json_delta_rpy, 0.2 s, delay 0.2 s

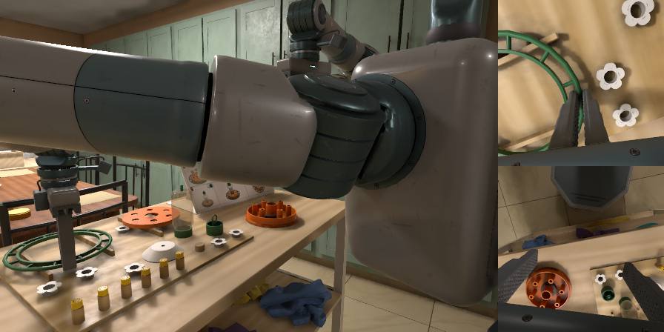R 362 -22 1108, 0 0 -100, 0 100 0, 128. L 549 461 851, 0 0 -100, -100 -7 0, 8. Base. Camera -149 480 1154, 81 -56 -17, -56 -83 0

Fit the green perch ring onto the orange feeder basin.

{"right": {"position": {"x": -16.5, "y": -10.4, "z": -5.6}, "rotation": {"roll": -0.1, "pitch": 0.0, "yaw": -3.3}}, "left": {"position": {"x": 0.0, "y": -2.1, "z": 13.1}, "grip": 0.00}}
